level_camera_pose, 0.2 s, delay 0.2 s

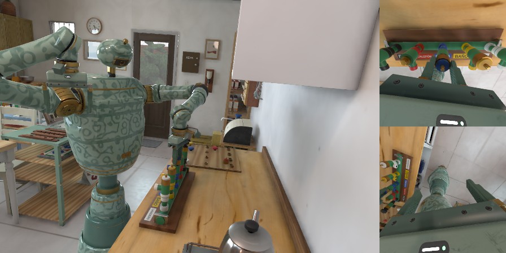R -382 177 759, 0 100 0, -90 0 -43, 110. L -23 428 998, 0 100 0, -40 0 -92, 35. Base. Camera 619, 2 26 97, 100 -8 0
R404544440500600500410500457110 L494607499500600500460500408035 B500500500

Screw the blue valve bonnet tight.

L494607500500600500404500473025
